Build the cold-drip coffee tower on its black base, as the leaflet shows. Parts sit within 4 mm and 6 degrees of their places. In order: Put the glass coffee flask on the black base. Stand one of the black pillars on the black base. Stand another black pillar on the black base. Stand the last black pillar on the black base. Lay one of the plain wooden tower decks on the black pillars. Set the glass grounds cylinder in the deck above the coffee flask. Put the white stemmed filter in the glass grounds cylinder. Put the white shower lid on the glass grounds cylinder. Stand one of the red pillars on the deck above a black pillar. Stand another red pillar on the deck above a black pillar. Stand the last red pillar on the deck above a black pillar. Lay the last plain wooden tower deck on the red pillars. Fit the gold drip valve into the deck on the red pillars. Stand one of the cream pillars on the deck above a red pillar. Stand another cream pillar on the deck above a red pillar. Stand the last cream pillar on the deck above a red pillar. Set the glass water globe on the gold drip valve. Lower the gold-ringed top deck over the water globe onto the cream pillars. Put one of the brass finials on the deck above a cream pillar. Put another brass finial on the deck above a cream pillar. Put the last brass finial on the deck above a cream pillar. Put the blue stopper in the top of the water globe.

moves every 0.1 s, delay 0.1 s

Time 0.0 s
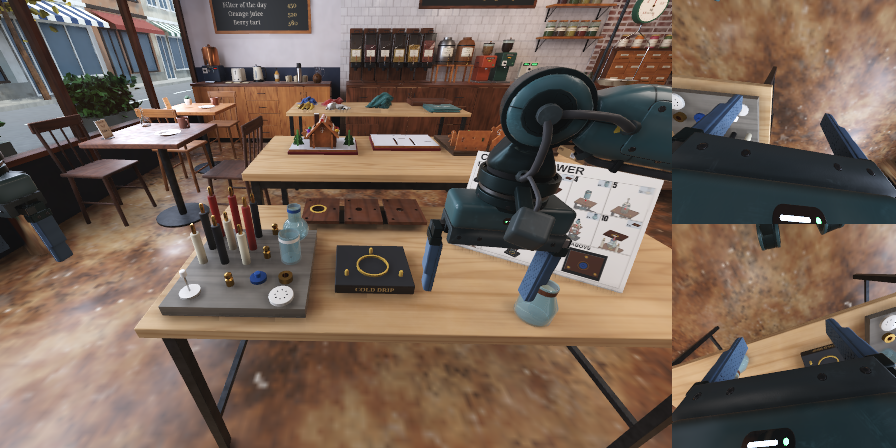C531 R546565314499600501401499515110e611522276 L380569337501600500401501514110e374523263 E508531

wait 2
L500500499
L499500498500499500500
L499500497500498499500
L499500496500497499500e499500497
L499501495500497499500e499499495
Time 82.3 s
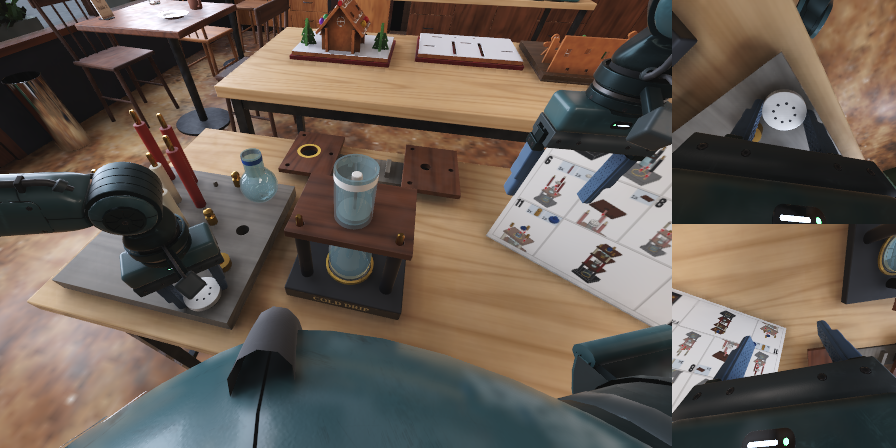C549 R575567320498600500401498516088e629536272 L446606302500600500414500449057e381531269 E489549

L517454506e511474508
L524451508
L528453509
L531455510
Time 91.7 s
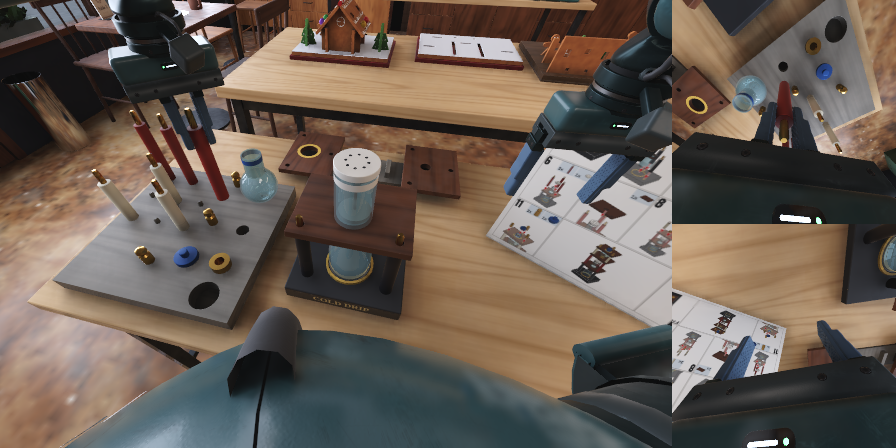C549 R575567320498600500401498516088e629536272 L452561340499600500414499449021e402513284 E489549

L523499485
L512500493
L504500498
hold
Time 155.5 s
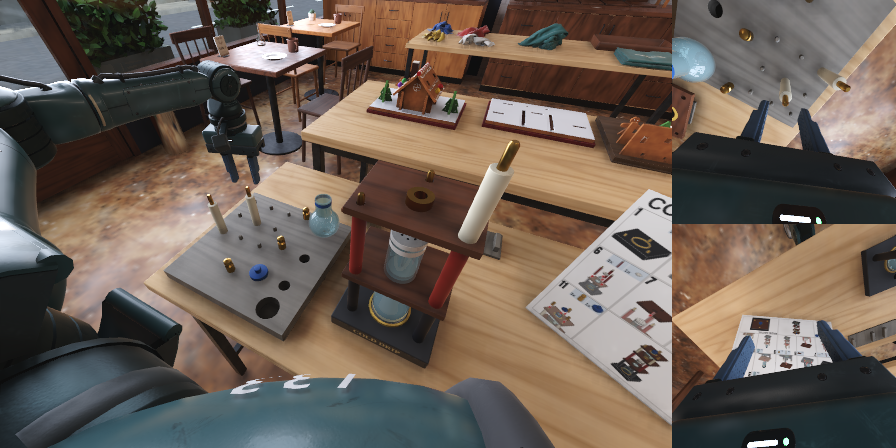C545 R614546258499600501423499564088e629526192 L448598383501600500401501514042e406537321 E527545

hold
L501500500500500501500
hold
hold
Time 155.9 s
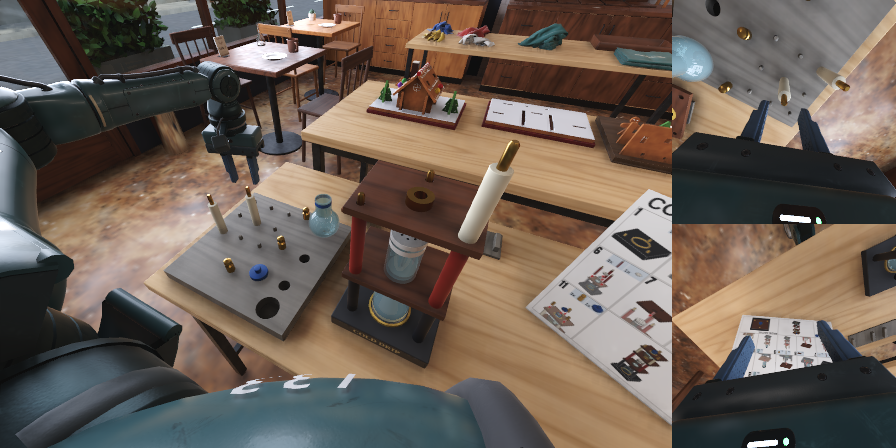C545 R614546258499600501423499564088e629526192 L448598383500600500401500514042e406537321 E527545

hold
hold
hold
L501500500
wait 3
L500510498
L500522497
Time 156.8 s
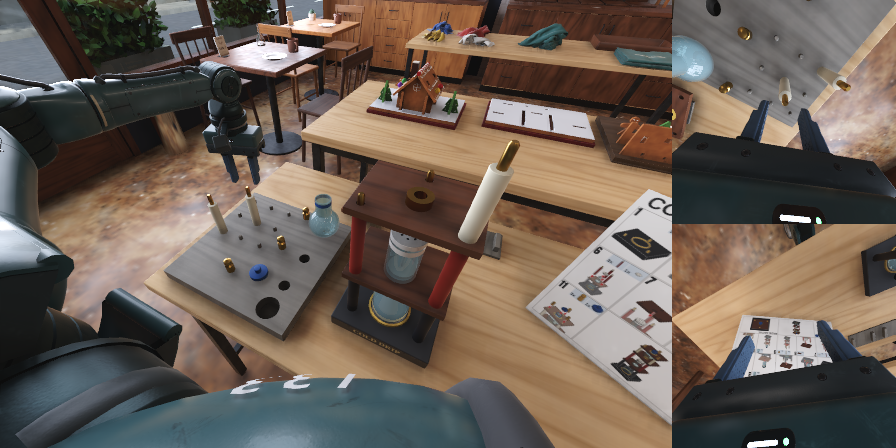C545 R614546258499600501423499564088e629526192 L448598383500600500401500514042e406537322 E527545

L499531498
L500533499
L500528500
L500520500
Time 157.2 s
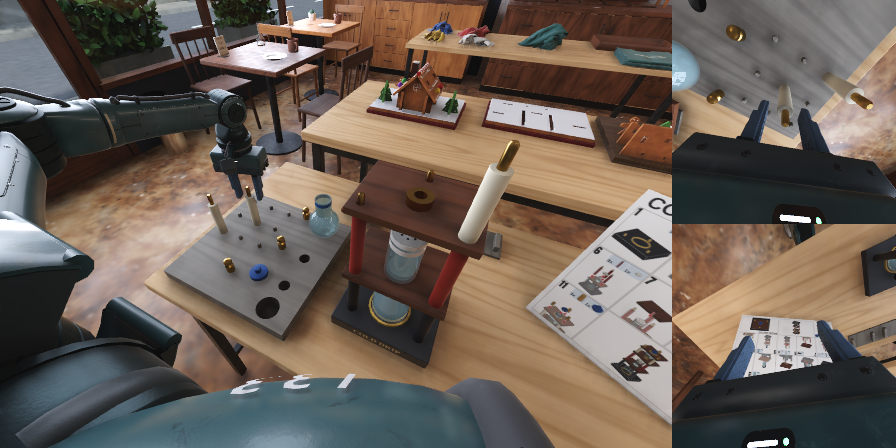C545 R614546258499600501423499564088e629526192 L448611382500600500401500514042e406540322 E527545

L500510500
hold
hold
L500500500500501499475
hold
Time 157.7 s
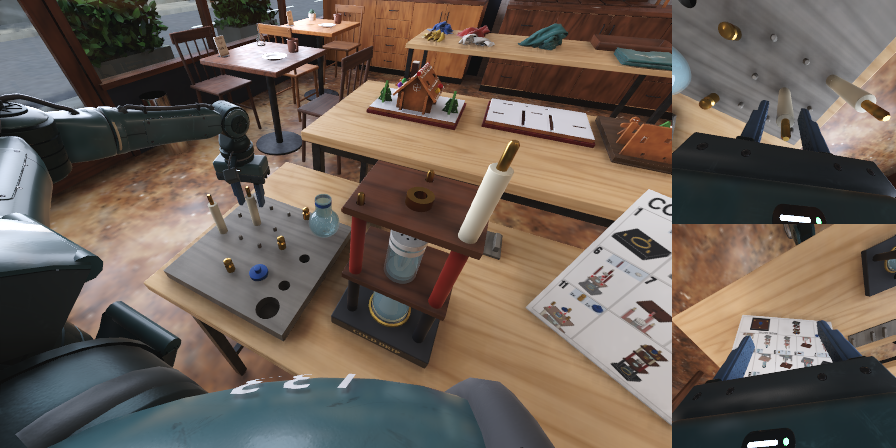C545 R614546258499600501423499564088e629526192 L448615383500600500401500514042e407542322 E527545

L500500500500500500500
hold
hold
hold
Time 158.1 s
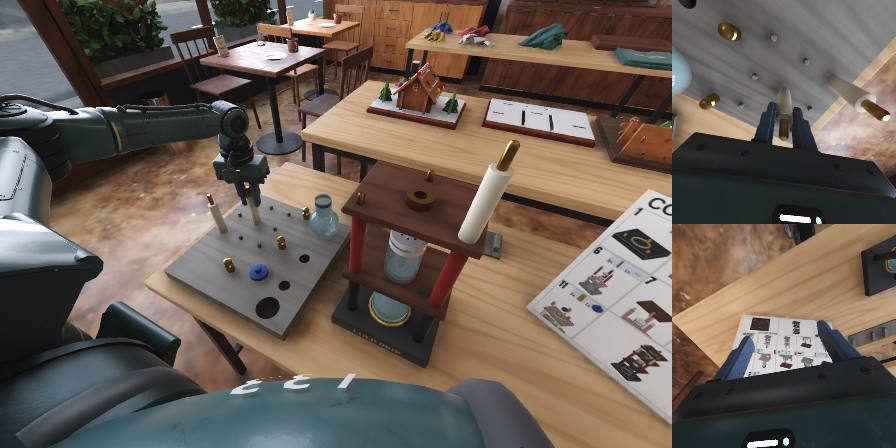C545 R614546258499600501423499564088e629526192 L448615383500600500401500514021e407542322 E527545

L500498500
L500490500
L501478499
L507465497e498488498
L513457494e499484498
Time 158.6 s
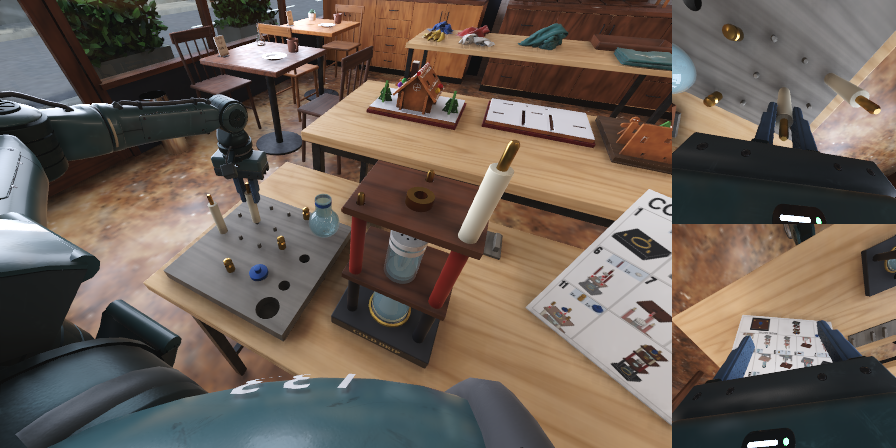C545 R614546258499600501423499564088e629526192 L448610382500600500401500514021e406541322 E527545

L520455490
L525457486
L529458485
L531460484
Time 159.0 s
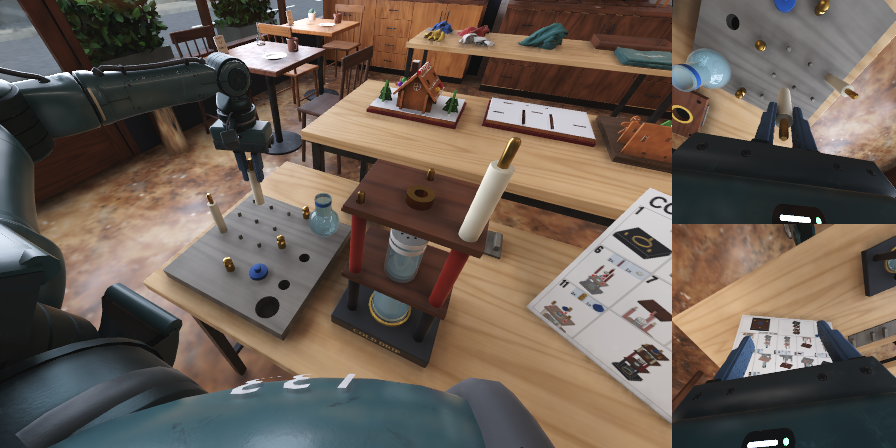C545 R614545258499600501423499564088e629525192 L456591378500600500401500514021e406534322 E527545

L533462483
L534464482
L535466481
L536466481
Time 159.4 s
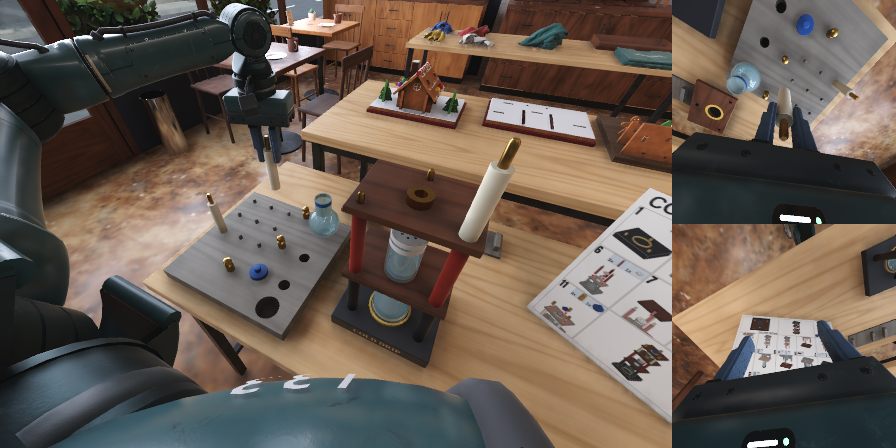C545 R614545258499600501423499564088e629525192 L470575371500600500401500514021e411529324 E527545

L537467481500499500500e522480508
L537468481
L538470480
L539471480
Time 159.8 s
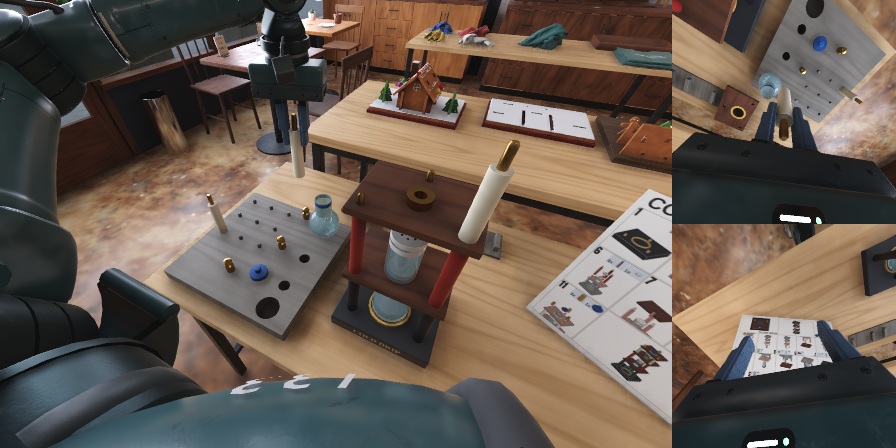C545 R614546258499600501423499564088e629526192 L485561363500600500401500514021e421522328 E527545

L539471480
L539472479e532480503
L540473479e533480501
L541475479e536481500
